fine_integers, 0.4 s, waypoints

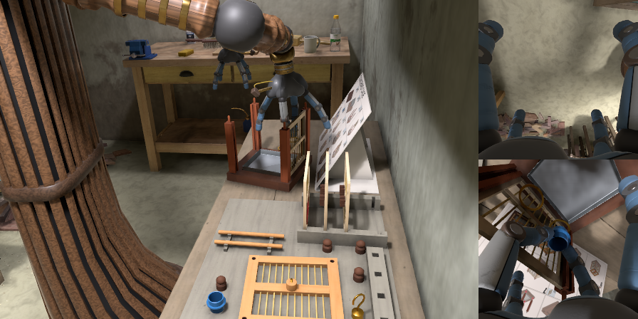R 633 149 166, 11 -3 -99, 30 95 0, 27, tips 0 -23 178, 116 0 177, 0 23 178, -115 0 177. L 366 939 105, 0 0 -100, 67 -74 0, 195, tips 0 110 179, 110 0 179, 0 -110 179, -110 0 179. Camera 584 -1123 673, -9 89 -44, 100 7 -7
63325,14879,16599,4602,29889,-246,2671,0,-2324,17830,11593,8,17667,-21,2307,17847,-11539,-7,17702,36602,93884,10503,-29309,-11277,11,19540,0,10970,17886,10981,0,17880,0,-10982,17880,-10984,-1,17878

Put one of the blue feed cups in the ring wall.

63421,14765,15575,4658,29988,30,1212,0,-1583,17469,11557,8,17682,-6,1221,17278,-11519,-7,17709,36616,93860,10519,-29311,-11275,11,19540,0,10970,17886,10981,0,17880,0,-10982,17880,-10984,-1,17878
